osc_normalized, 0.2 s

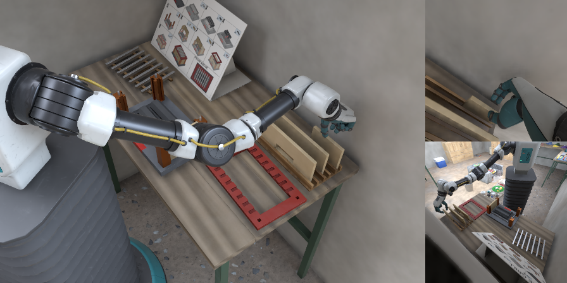R 510 -662 133, 0 0 -100, 86 -51 0, 23, tips 15 28 124, 23 66 125, 6 66 125, -10 41 66, -21 39 59. Base. Camera -413 -680 1071, 60 26 -76, 40 -92 0

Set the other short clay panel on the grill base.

[-0.016, 0.011, -0.033, 0.000, 0.000, 0.000, 0.52, 0.000, 0.000, 0.000, 0.000, 0.000, 0.000, 0.000, 0.000, 0.000, 0.000, 0.000, 0.000, 0.000, 0.000, 0.000, 0.000, 0.000, 0.000]
